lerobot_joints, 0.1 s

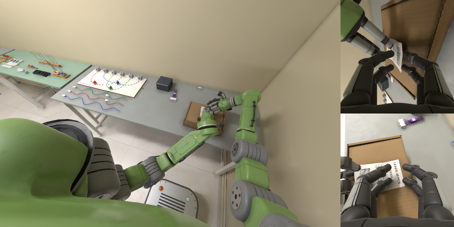R joints 4 28 35 37 79 -113 49, 668 -73 107, 14 66 -74, 98 -21 1, 23, tips 18 -20 147, 18 19 147, -18 20 146, -18 -21 147. L joints -40 -6 39 83 -3 -89 62, 577 -60 117, 77 -2 -64, -64 1 -77, 18, tips 19 19 146, 18 -15 145, -18 -15 145, -18 18 146. Torso joints 679. Base. Head 19 53. Camera 102 22 717, 57 19 -80, 32 -95 0
{"right_j1.pos": 4.2, "right_j2.pos": 28.4, "right_j3.pos": 34.7, "right_j4.pos": 37.3, "right_j5.pos": 78.8, "right_j6.pos": -112.6, "right_j7.pos": 49.2, "right_grip.pos": 18, "right_thumb_x.pos": 18.4, "right_thumb_y.pos": -19.8, "right_thumb_z.pos": 147.0, "right_index_x.pos": 18.4, "right_index_y.pos": 19.5, "right_index_z.pos": 146.7, "right_middle_x.pos": -18.4, "right_middle_y.pos": 19.9, "right_middle_z.pos": 146.4, "right_ring_x.pos": -18.4, "right_ring_y.pos": -20.8, "right_ring_z.pos": 146.9, "left_j1.pos": -39.6, "left_j2.pos": -6.3, "left_j3.pos": 39.3, "left_j4.pos": 83.1, "left_j5.pos": -3.0, "left_j6.pos": -89.1, "left_j7.pos": 61.5, "left_grip.pos": 14, "left_thumb_x.pos": 18.5, "left_thumb_y.pos": 19.1, "left_thumb_z.pos": 145.7, "left_index_x.pos": 18.4, "left_index_y.pos": -14.5, "left_index_z.pos": 145.1, "left_middle_x.pos": -18.4, "left_middle_y.pos": -15.0, "left_middle_z.pos": 145.2, "left_ring_x.pos": -18.4, "left_ring_y.pos": 17.6, "left_ring_z.pos": 146.4, "t1.pos": 679.2, "forward.pos": 0.0, "left.pos": 0.0, "turn_left.pos": 0.0, "pan.pos": 18.6, "tilt.pos": 53.2}

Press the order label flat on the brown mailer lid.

{"right_j1.pos": 4.1, "right_j2.pos": 28.5, "right_j3.pos": 33.7, "right_j4.pos": 37.1, "right_j5.pos": 78.3, "right_j6.pos": -111.7, "right_j7.pos": 48.0, "right_grip.pos": 19, "right_thumb_x.pos": 18.4, "right_thumb_y.pos": -20.0, "right_thumb_z.pos": 147.0, "right_index_x.pos": 18.4, "right_index_y.pos": 19.8, "right_index_z.pos": 146.8, "right_middle_x.pos": -18.4, "right_middle_y.pos": 24.4, "right_middle_z.pos": 147.7, "right_ring_x.pos": -18.4, "right_ring_y.pos": -18.8, "right_ring_z.pos": 147.4, "left_j1.pos": -39.7, "left_j2.pos": -6.2, "left_j3.pos": 39.4, "left_j4.pos": 83.1, "left_j5.pos": -3.0, "left_j6.pos": -89.6, "left_j7.pos": 61.7, "left_grip.pos": 24, "left_thumb_x.pos": 18.5, "left_thumb_y.pos": 22.1, "left_thumb_z.pos": 146.7, "left_index_x.pos": 18.4, "left_index_y.pos": -22.5, "left_index_z.pos": 147.1, "left_middle_x.pos": -18.4, "left_middle_y.pos": -23.0, "left_middle_z.pos": 147.2, "left_ring_x.pos": -18.4, "left_ring_y.pos": 28.6, "left_ring_z.pos": 147.4, "t1.pos": 678.7, "forward.pos": 0.0, "left.pos": 0.2, "turn_left.pos": 0.0, "pan.pos": 18.6, "tilt.pos": 53.2}
